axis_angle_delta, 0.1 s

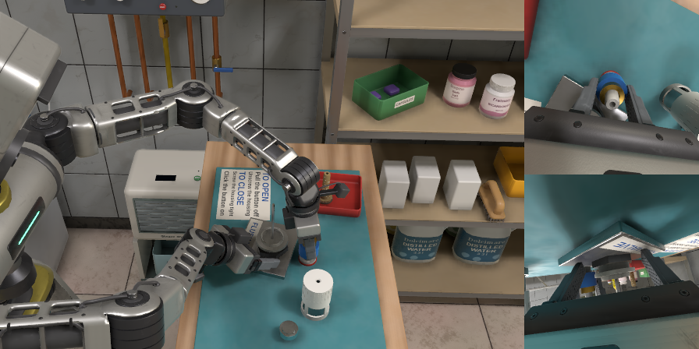R 455 247 38, 51 60 -62, -76 65 0, 88. L 562 261 58, 15 4 -99, 25 -97 0, 42. Base. Camera 584 -580 1018, -11 73 -67, 99 16 1

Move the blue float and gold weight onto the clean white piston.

right position: -0.2 -0.3 -2.5; rotation: -0.74 0.67 -0.05 3.2
left position: 0.2 0.1 -0.3; rotation: -0.43 0.90 0.07 0.2; gripper: 3.8
